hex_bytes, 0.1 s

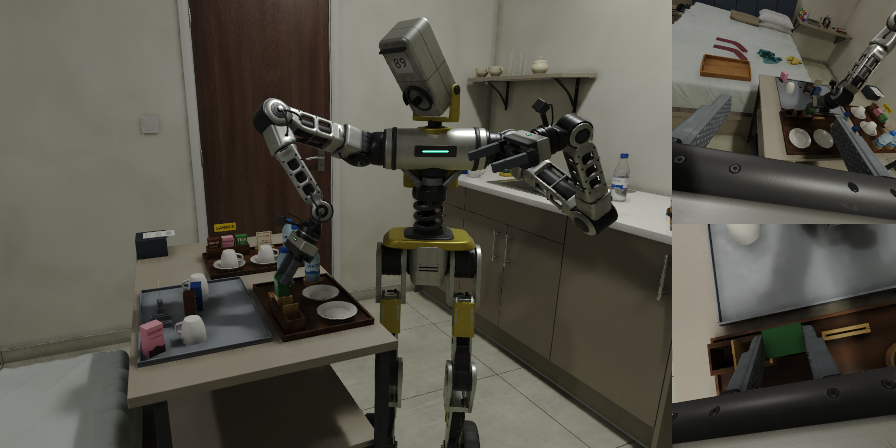R -149 472 1185, -53 82 -21, -38 0 93, 41. L 326 141 1028, -95 29 -11, -14 -7 99, 110. Base. Camera 587, 0 26 96, 100 1 0

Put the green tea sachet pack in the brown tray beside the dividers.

7BF7FD854800800800A5C800800800800800800000800800800
